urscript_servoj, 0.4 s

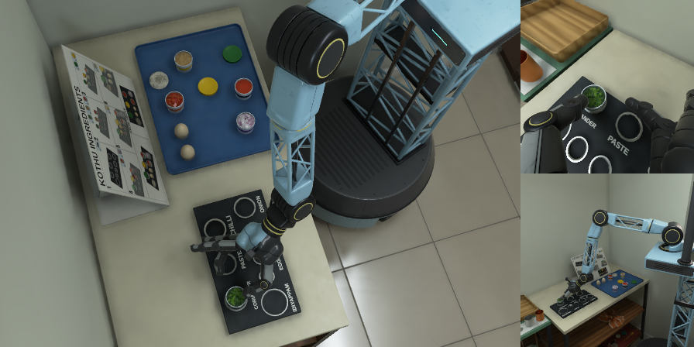R joints -9 77 15 97 14 -42 67, 817 267 94, 71 17 -68, 25 -97 2, 64, tips 0 -45 176, 30 126 155, 0 43 178, -30 126 156. Torso joints 826. Camera 1029 518 1702, -25 -26 -93, -81 59 6
servoj([-0.1619, 1.3374, 0.2542, 1.6894, 0.2418, -0.7287, 1.1716])
rq_move(147)
set_thumb([0.000, -0.045, 0.176])
set_index([0.030, 0.126, 0.155])
set_middle([0.000, 0.043, 0.178])
set_ring([-0.030, 0.126, 0.156])
set_torso([0.826])

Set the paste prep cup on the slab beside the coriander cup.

servoj([-0.0577, 1.2902, 0.2344, 1.8573, 0.1948, -0.8209, 1.2445])
rq_move(148)
set_index([0.030, 0.126, 0.156])
set_middle([0.000, 0.042, 0.178])
set_ring([-0.030, 0.128, 0.154])
